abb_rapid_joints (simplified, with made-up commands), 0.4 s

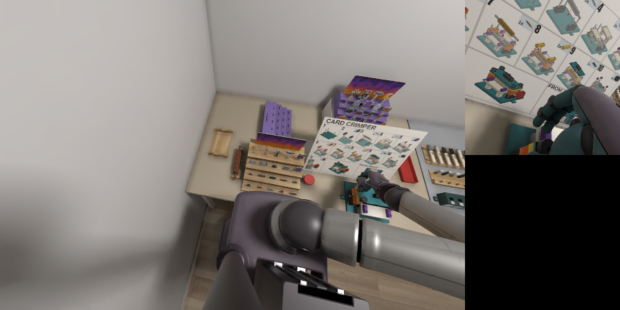R joints 100 60 39 113 3 -5 -68, 323 -358 115, 0 0 -100, 95 -30 0, 29, tips 13 23 125, 24 67 126, 6 67 125, -10 40 66, -22 39 60. Torso joints 867. Base. Camera 0 162 881, 42 8 -90, 19 -98 0
MoveAbsJ [99.6,60.1,39.4,113.4,3.0,-4.6,-68.1], v10, fine, tool0;
g_MoveTo 28.9;
Set_thumb [12.7,23.3,124.6];
Set_index [23.8,67.2,125.6];
Set_middle [6.0,67.3,125.1];
Set_ring [-9.9,40.1,66.0];
Set_little [-21.6,38.8,59.6];
Set_torso [866.7];
Set_base [0.0,0.0,0.0];

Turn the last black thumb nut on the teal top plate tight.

MoveAbsJ [104.3,61.7,40.0,108.6,-0.2,1.6,-69.3], v80, fine, tool0;
g_MoveTo 26.1;
Set_thumb [15.2,26.5,124.4];
Set_index [23.7,66.4,125.4];
Set_middle [6.0,67.0,125.2];
Set_little [-21.4,38.7,59.7];
Set_base [0.2,0.3,0.1];
